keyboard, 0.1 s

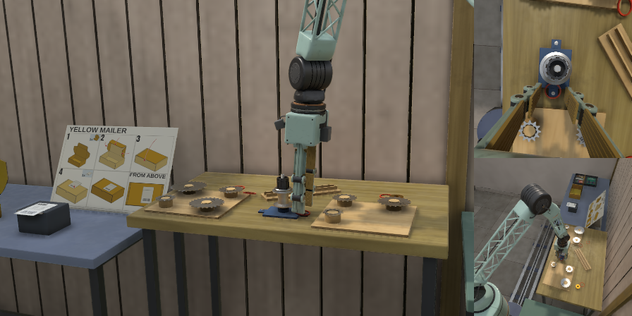R 160 421 1386, -6 100 4, 43 -1 90, 55. Base. Camera 463, -1 21 98, 100 4 0

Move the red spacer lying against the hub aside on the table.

> f4
